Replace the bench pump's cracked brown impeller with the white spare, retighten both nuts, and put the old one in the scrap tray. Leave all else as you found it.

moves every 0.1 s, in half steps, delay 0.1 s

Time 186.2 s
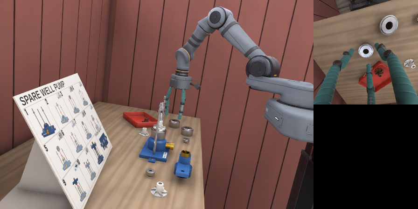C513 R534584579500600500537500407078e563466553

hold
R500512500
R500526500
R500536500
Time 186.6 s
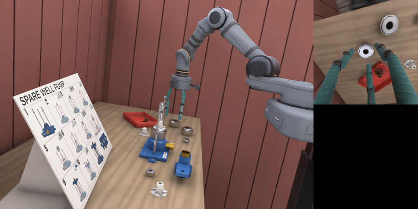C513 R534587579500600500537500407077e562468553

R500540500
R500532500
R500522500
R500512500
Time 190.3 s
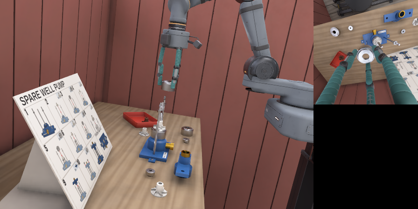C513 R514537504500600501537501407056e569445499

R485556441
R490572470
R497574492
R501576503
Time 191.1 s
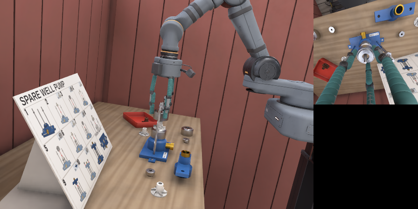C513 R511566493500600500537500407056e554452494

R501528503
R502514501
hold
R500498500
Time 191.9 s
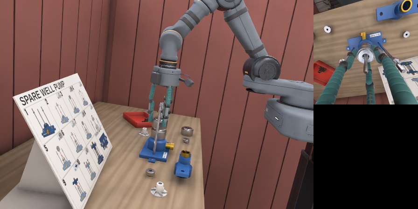C513 R511571493500600500537500407056e552454494

R500512500
hold
hold
R500502500500500500515
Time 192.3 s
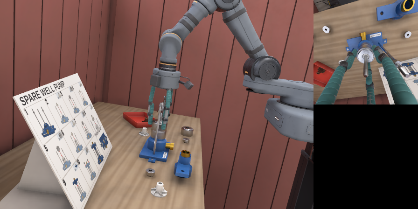C513 R511572493500600500537500407056e551455494

hold
hold
hold
hold
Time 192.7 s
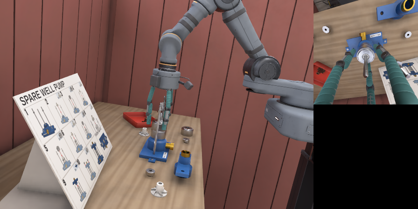C513 R511572493500600500537500407072e551455494

hold
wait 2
R500482500
R500460500
R500434500
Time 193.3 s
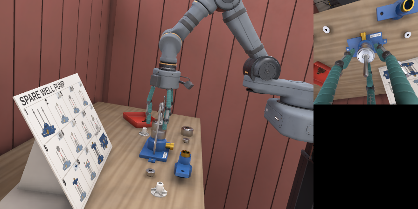C513 R511570493500600500537500407072e553453494

R500414500
R500404500
R500406496
R500418473
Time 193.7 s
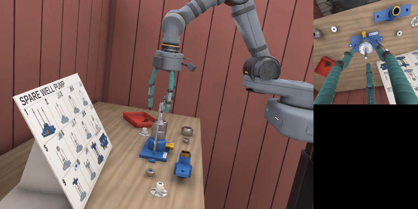C513 R511551493499600500537500407072e563447494

R501436445501500498468
R504466417
R504492399
R503506394
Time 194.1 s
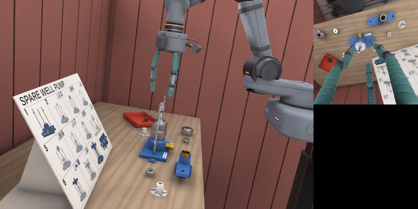C513 R511539477500600501537501407072e566446486

R503510398
R504514399
R504520399
R503526398
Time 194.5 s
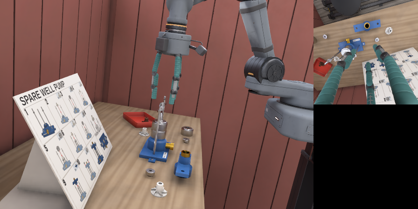C513 R512542457500600501537501407057e563448473

R503534403
R504544408
R503554414
R501566422
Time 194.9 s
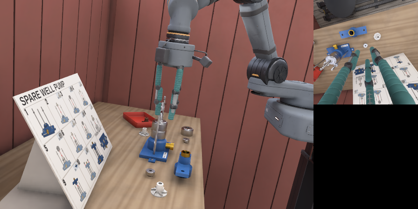C513 R513550436501600501537501407040e559453459

R501578433
R501588449
R499592466
R500588482
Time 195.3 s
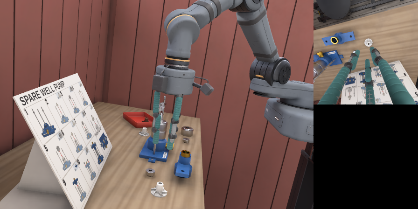C513 R513568422501600501537501407040e552463447

R499578493
R498558499
R499536502
R501516503
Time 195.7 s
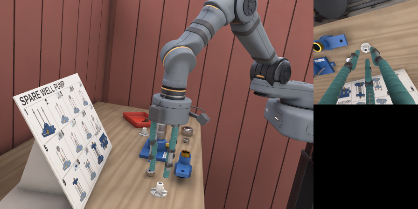C513 R513584420500600501537500407040e548470444

hold
R499500502
hold
hold
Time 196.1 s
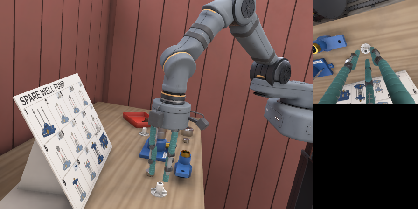C513 R513585420500600500537500407040e548470444

hold
R500520500
R500538500
R500542500
R500534500
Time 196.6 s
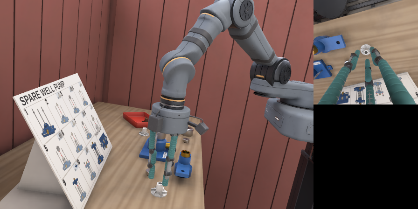C513 R513590421500600500537500407040e546474443

R500520500
hold
hold
R500500500500500500473
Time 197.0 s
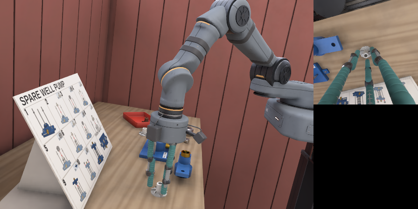C513 R513594420500600500537500407040e545476442

hold
hold
hold
hold
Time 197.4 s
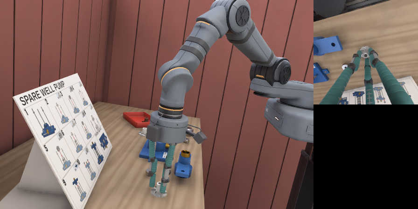C513 R513594420500600500537500407019e545476442

hold
hold
hold
R500484500
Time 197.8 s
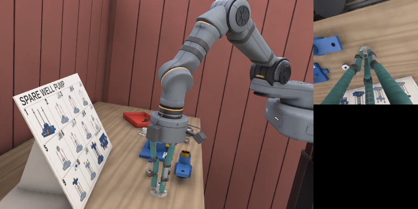C513 R513594420500600500537500407017e545476442

R500466500
R502444501
R502424501
R501410503
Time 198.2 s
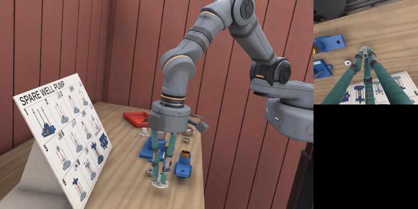C513 R513582420500600500537500407017e549468445

R499400506
R498398517
R498402530
R499410547
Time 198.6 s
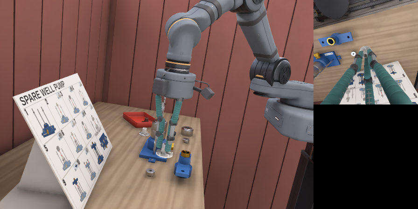C513 R513560424500600500537500407017e556457452

R499418560
R498430575
R497442586
R495454594
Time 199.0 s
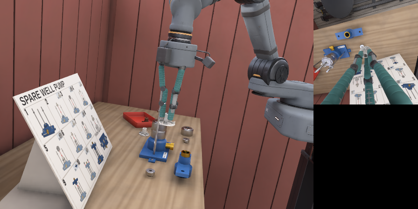C513 R512544440499600500537500407017e562450465

R495462598
R497472599
R497480602
R497486604
